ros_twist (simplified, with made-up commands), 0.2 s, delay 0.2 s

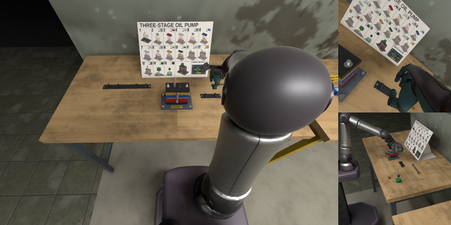R 531 -52 110, 0 0 -100, 100 4 0, 11, tips 17 29 107, 18 65 108, 6 43 74, -10 40 65, -21 39 59. Camera 14 155 594, 57 1 -82, 2 -100 0

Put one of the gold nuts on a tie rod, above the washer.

twist: {linear: {x: 0.043, y: -0.211, z: -0.102}, angular: {x: 0.00, y: 0.00, z: 0.00}}
gripper: {position: 0.011}
thumb: {thumb_x: 0.000, thumb_y: 0.000, thumb_z: 0.000}
index: {index_x: 0.000, index_y: 0.000, index_z: 0.000}
middle: {middle_x: 0.000, middle_y: 0.000, middle_z: 0.000}
ring: {ring_x: 0.000, ring_y: 0.004, ring_z: 0.007}
little: {little_x: 0.000, little_y: 0.000, little_z: 0.000}
